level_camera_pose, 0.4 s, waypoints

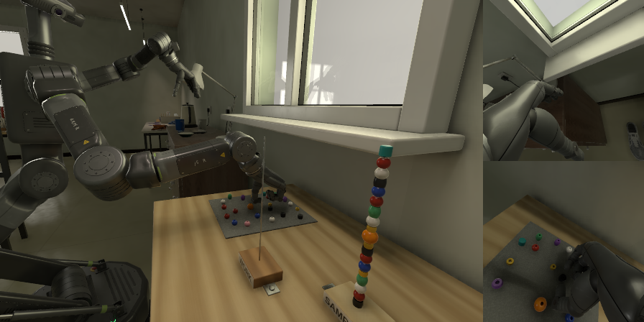R 84 289 614, -4 99 13, 95 0 31, 15, tips 17 25 107, 17 68 107, 6 43 74, -10 40 66, -22 39 59. L -248 -47 1021, 0 100 0, -74 0 -67, 96, tips 15 12 123, 21 -106 124, 4 -106 125, -13 -107 122, -28 -104 102. Camera 315, 0 25 97, 100 -2 0
R521572403496599513595500531015t500500500i500500500m500500500r500500500l500500500 L438488505500600500426500433096t500500500i500500500m500500500r500500500l500500500

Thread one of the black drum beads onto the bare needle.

R524578403496599513595500531016t500498500
